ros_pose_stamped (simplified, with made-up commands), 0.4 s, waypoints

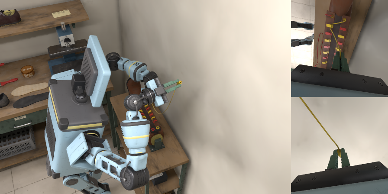R 446 -319 787, 99 7 8, -11 79 61, 11. L 504 95 237, -1 0 -100, 100 -1 -1, 2. Base. Camera -12 -1066 1617, 27 64 -73, 92 -38 0
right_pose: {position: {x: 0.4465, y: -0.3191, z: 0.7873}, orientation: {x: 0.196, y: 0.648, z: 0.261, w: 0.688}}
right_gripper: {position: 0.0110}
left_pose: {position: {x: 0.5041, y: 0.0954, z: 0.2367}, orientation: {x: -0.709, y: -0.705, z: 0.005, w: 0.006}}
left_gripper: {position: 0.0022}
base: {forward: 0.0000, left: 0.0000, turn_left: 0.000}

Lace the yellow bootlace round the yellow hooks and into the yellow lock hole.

right_pose: {position: {x: 0.4476, y: -0.3035, z: 0.7250}, orientation: {x: 0.222, y: 0.687, z: 0.231, w: 0.652}}
right_gripper: {position: 0.0000}
left_pose: {position: {x: 0.5637, y: 0.1324, z: 0.1827}, orientation: {x: -0.710, y: -0.704, z: 0.001, w: -0.002}}
left_gripper: {position: 0.0003}
base: {forward: -0.0001, left: 0.0002, turn_left: 0.000}
